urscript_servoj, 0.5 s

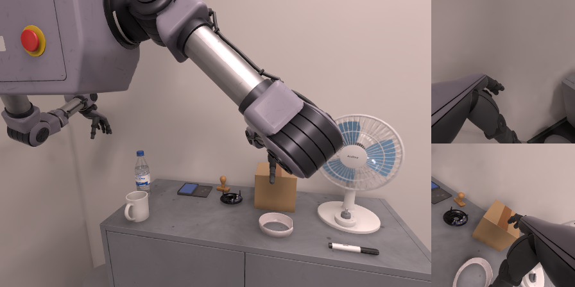R joints -26 48 118 22 -52 34, 385 -438 194, 0 1 -100, 99 -10 0, 96, tips 15 -36 107, 29 132 104, 5 134 105, -19 133 102, -45 125 82. L joints 23 24 89 24 -75 0, 592 425 264, 0 0 -100, -100 0 0, 96, tips 15 12 123, 26 -105 124, 5 -106 125, -16 -106 122, -40 -102 103. Torso joints 722. Base. Camera -423 -442 516, 94 25 -25, 25 -97 -2
servoj([-0.4554, 0.8292, 2.0627, 0.3889, -0.9046, 0.5950]) # right
rq_move(0) # right
set_thumb([0.015, -0.036, 0.107]) # right
set_index([0.029, 0.132, 0.104]) # right
set_middle([0.005, 0.134, 0.105]) # right
set_ring([-0.019, 0.133, 0.102]) # right
set_little([-0.045, 0.125, 0.082]) # right
servoj([0.4059, 0.4181, 1.5516, 0.4195, -1.3129, -0.0081]) # left
rq_move(0) # left
set_thumb([0.015, 0.012, 0.123]) # left
set_index([0.026, -0.105, 0.124]) # left
set_middle([0.005, -0.106, 0.125]) # left
set_ring([-0.016, -0.106, 0.122]) # left
set_little([-0.040, -0.102, 0.103]) # left
set_torso([0.722])
set_base([0.000, 0.000, 0.0000])

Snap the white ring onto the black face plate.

servoj([-0.4261, 0.5471, 1.8073, 0.1778, -0.7630, 0.5422]) # right
set_thumb([0.015, -0.037, 0.106]) # right
set_index([0.029, 0.133, 0.104]) # right
servoj([0.4062, 0.4175, 1.5507, 0.4197, -1.3128, -0.0084]) # left
